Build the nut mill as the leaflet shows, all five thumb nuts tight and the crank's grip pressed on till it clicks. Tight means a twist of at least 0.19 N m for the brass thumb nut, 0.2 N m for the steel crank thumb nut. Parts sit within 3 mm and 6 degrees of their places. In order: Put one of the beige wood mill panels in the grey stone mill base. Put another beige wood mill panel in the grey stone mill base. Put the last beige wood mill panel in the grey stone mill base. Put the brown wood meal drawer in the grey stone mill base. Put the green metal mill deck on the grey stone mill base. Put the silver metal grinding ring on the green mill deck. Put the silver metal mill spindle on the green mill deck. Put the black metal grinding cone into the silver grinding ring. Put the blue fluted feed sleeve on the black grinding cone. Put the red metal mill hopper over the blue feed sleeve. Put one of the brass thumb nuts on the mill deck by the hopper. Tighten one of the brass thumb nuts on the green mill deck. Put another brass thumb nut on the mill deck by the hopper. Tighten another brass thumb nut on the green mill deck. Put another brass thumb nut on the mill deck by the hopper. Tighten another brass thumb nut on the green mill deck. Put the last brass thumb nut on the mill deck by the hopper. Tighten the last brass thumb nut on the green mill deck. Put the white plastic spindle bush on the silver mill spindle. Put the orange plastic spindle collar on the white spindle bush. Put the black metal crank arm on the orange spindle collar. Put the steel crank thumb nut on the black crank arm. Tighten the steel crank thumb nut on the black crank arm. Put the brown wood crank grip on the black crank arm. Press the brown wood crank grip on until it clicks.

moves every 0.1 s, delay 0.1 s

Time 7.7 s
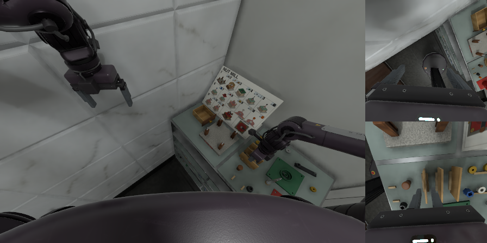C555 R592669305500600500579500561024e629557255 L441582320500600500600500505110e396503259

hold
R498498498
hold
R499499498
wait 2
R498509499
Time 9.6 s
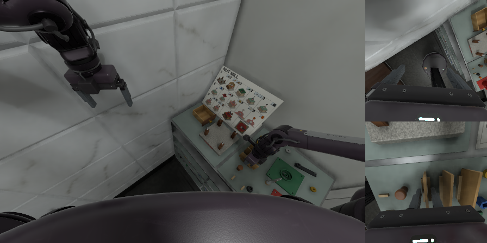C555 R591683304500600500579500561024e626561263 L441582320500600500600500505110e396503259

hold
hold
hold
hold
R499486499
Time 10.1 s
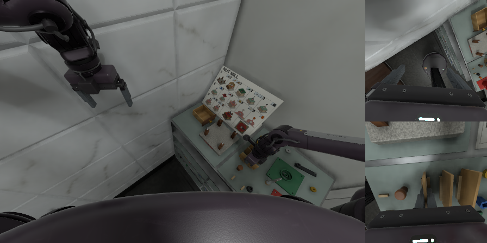C555 R591683304500600500579500561005e626561263 L441582320500600500600500505110e396503259

R498473501
R494462512
R489456524
R483458537e492489525
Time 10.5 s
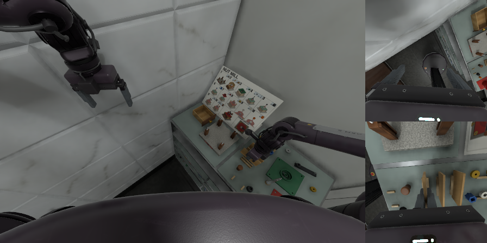C555 R590671308500600501579500561005e627558260 L441582320500600500600500505110e396503260

R479464546e484489539
R477467551
R477470550
R477476550
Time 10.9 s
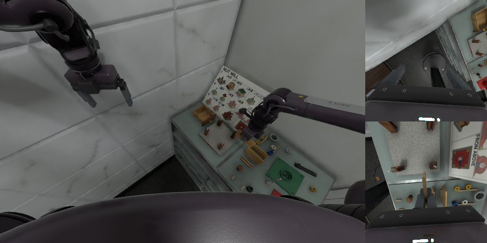C555 R581655328500600500579500561005e622554272 L441583320500600500600500505110e397503259

R476483551
R478493545e464497539
R483502537
R490508522
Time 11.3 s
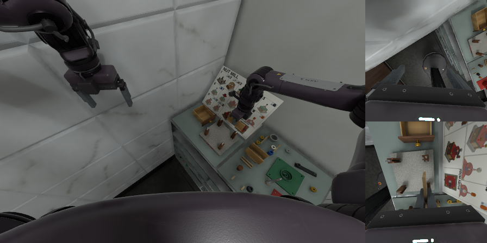C555 R572650349500600499579500561005e609552289 L441582320500600500600500505110e396503259

R496511507
R500507500
R501502498
hold
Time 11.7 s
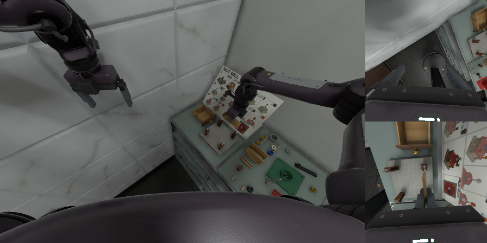C555 R570654353500600500579500561005e603554294 L441582319500600500600500505110e396503259

R500500499
hold
hold
hold
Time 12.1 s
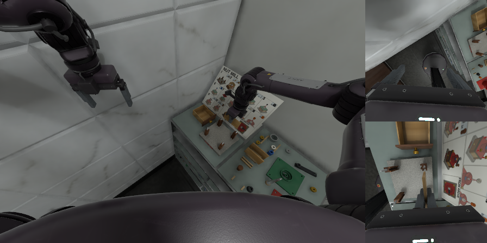C555 R570654353500600500579500561005e603554294 L441582320500600500600500505110e397503259

hold
hold
hold
hold
R500499498
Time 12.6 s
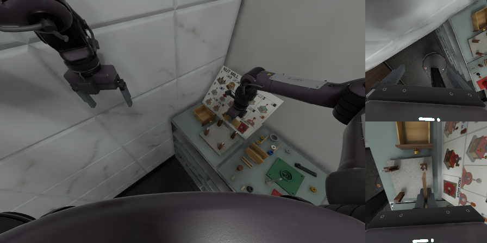C555 R570654353500600500579500561005e603554294 L441582320500600500600500505110e396503259

hold
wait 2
R500509499
R500519499
R500520498501500500500
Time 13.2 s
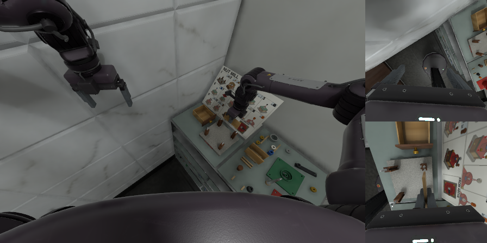C555 R570655353500600500579500561005e603555294 L441582320500600500600500505110e396503259

R499514499
R500509498
R500505498
R500503498
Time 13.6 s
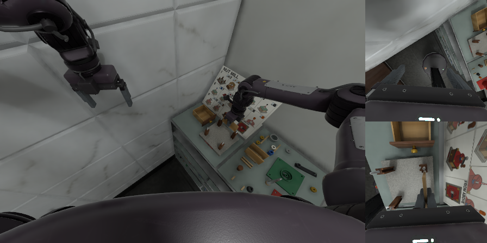C555 R570663353500600501579500561005e602558294 L441582319500600500600500505110e396503259

hold
R500501498
hold
R500500498
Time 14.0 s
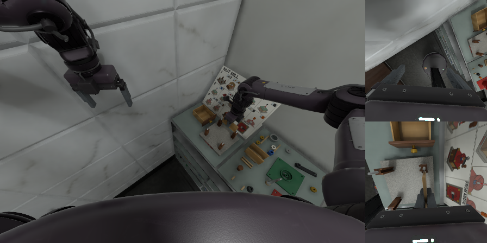C555 R570663353500600501579500561005e602559295 L441582320500600500600500505110e397503259

R500509498
R500519498
R500525498
R500526498
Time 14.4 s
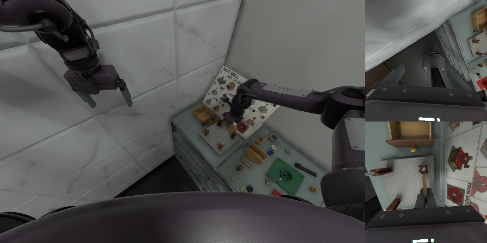C555 R570668353500600501579500561005e601561295 L441582320500600500600500505110e397503259

R500521498
R500514498500500500510e490506506
R500506498500500500509
hold
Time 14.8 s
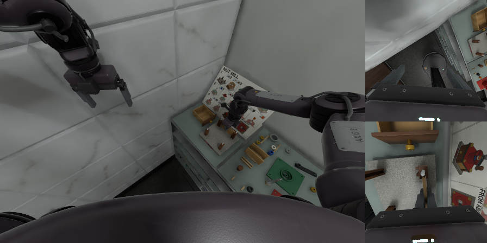C555 R570677353500600501579500561005e598565297 L441582319500600500600500505110e396503258

hold
hold
hold
hold
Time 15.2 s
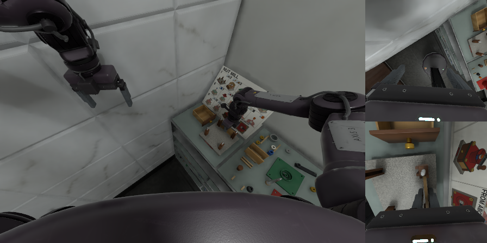C555 R570677353500600501579500561014e598565297 L441582320500600500600500505110e396503259

hold
R500499499
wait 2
R500487499
R500473499
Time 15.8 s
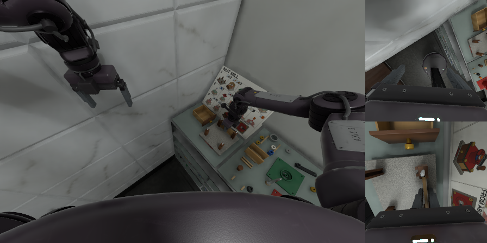C555 R570677353500600500579500561014e597565297 L441582320500600500600500505110e396503259

R501458498
R503450494
R510454484
R519466473499500500510
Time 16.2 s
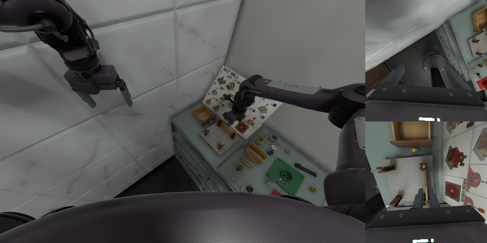C555 R571659352500600501579500561014e604558294 L441582319500600500600500505110e397503259

R524481467e526488474
R525494465
R527509462
R530520459
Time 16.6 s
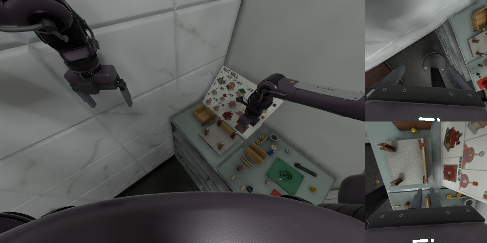C555 R582652338499600501579500561024e616552282 L441582320500600500600500505110e396503259

R531526457
R530527457
R527524461
R522519468
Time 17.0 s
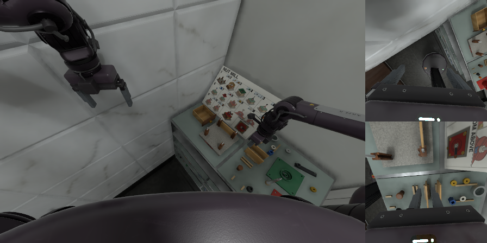C555 R595664320500600500579500561024e625556266 L441582320500600500600500505110e396503259

R514513478
R508507487
R504503493
hold
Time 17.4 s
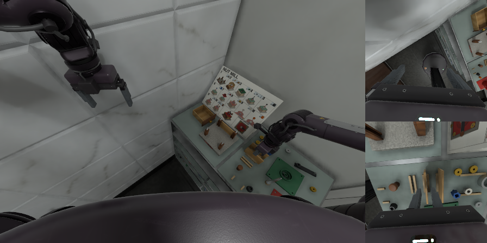C555 R601669312500600500579500561024e628557257 L441582320500600500600500505110e396503260

hold
R499499499
hold
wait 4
R498499500
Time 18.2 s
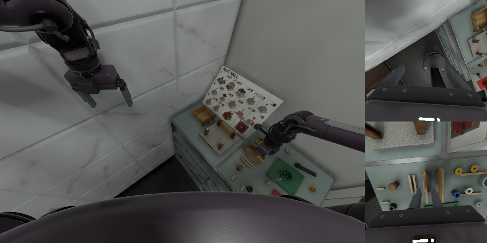C555 R601669312500600500579500561024e628557256 L441582320500600500600500505110e396503259

hold
R499499499
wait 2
R499509499
R499519499
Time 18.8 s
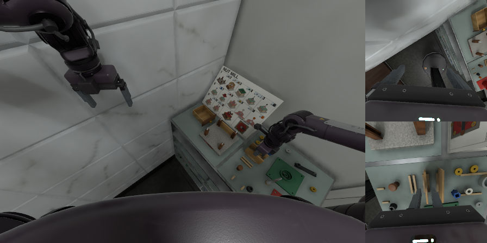C555 R601669312500600500579500561024e628557257 L441582320500600500600500505110e396503259

R499524498e494505517
R499525499
R500519500
R500513498
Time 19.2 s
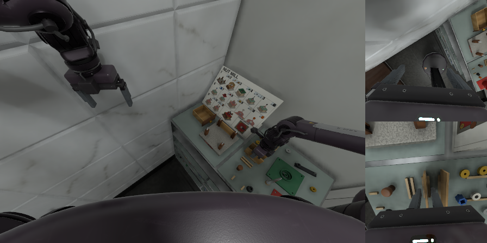C555 R601679312499600500579500561024e626559263 L441582320500600500600500505110e396503259

hold
R499500498
R499499499
R499499499500500500476
